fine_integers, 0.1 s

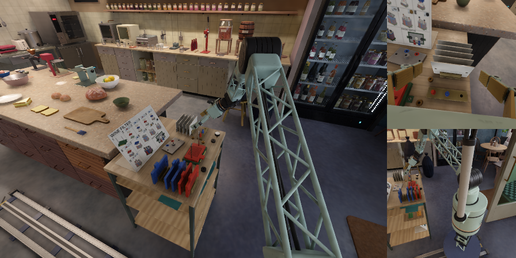R 1058 -132 959, 45 55 -70, 77 -64 0, 176. Base. Head -16 37. Camera 63 186 1666, 77 -23 -60, -28 -96 0
105849,-13237,95894,-23790,-11235,-9936,17581,0,0,0,-2859,6426

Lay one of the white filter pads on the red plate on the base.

106009,-13085,95536,-23780,-11239,-9904,17600,-4,2,0,-2839,6435
